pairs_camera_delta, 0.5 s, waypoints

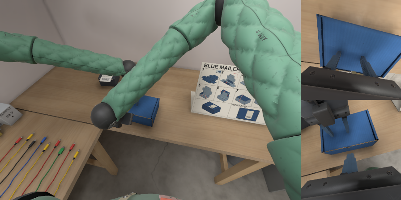R -113 79 631, 17 13 98, 96 22 -19, 0. L -109 12 746, -3 73 68, 96 22 -19, 59. Base. Head 2 48. Camera 658, 0 -66 -75

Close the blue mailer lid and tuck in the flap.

R: position x=+0 y=+0 z=+1 grip=+1 | L: position x=+0 y=-14 z=-16 rotation rx=-0.4 ry=-0.1 rz=+0.1 grip=+1 | base forward=+0 left=+0 turn_left=+0.0 | head pan=+0.1 tilt=-0.1
